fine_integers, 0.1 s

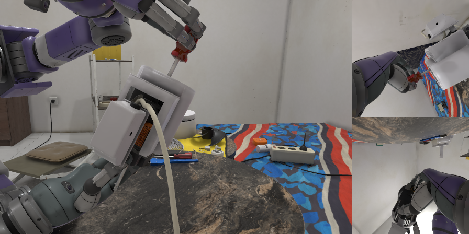R 702 108 241, 55 46 69, -41 88 -26, 76, tips 23 4 124, 21 95 126, 5 94 125, -12 93 122. L 743 169 406, 25 82 -51, -92 36 13, 20, tips 16 -30 124, 24 -64 125, 6 -64 125, -10 -43 55. Camera 960 -124 375, -60 77 -23, 79 62 2
70182,10842,24073,-4102,6938,3095,7553,2276,400,12437,2126,9488,12551,463,9418,12490,-1243,9313,12151,74341,16862,40625,-11867,18800,8257,1957,1552,-2971,12372,2405,-6407,12527,645,-6448,12489,-1012,-4306,5527

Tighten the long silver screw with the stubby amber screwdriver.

70178,10858,24286,-4084,6912,3097,6064,2007,6399,10534,2044,5781,12255,439,7510,12234,-1180,8370,12182,74141,16608,40224,-11856,18834,8296,476,1679,-4472,11898,2265,-5571,12274,634,-5760,12199,-1010,-4309,5520
